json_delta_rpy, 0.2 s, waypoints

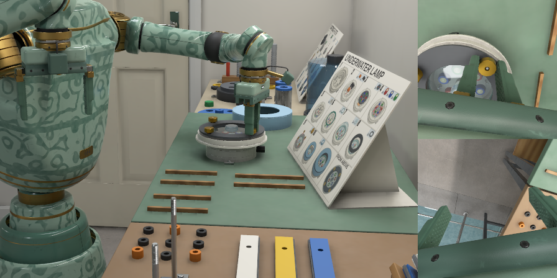R 359 -371 1037, -1 0 -100, 67 75 -1, 110. L 579 111 908, 0 0 -100, -3 -100 0, 24. Base. Camera 1089 -1315 1319, -39 88 -28, 91 40 0

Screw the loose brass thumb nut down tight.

{"right": {"position": {"x": -0.6, "y": 0.5, "z": 0.4}}, "left": {"position": {"x": 0.0, "y": 1.7, "z": -0.6}, "rotation": {"roll": 0.0, "pitch": 0.0, "yaw": -31.0}, "grip": 0.11}}
